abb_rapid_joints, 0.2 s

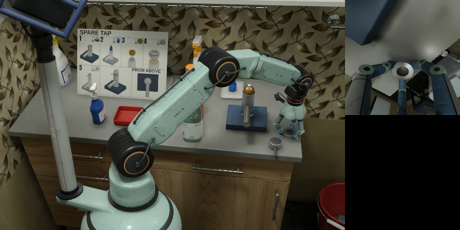R joints 46 46 68 8 60 21, 415 -453 19, 0 0 -100, 32 -95 0, 40, tips 0 -27 146, 24 15 146, -25 14 146. Torso joints 236. Camera -781 -447 1069, 72 28 -64, 32 -94 -6
MoveAbsJ [46.3,46.4,67.7,8.2,59.7,21.0], vmax, fine, tool0;
g_MoveTo 39.7;
Set_thumb [0.0,-27.0,145.9];
Set_index [24.0,14.5,145.9];
Set_middle [-24.8,14.1,145.8];
Set_torso [236.3];

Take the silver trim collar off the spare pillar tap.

MoveAbsJ [46.3,46.6,68.0,8.2,59.0,20.8], vmax, fine, tool0;
g_MoveTo 32.2;
Set_thumb [0.0,-28.0,145.9];
Set_index [25.0,14.5,145.9];
Set_middle [-25.8,14.1,145.8];
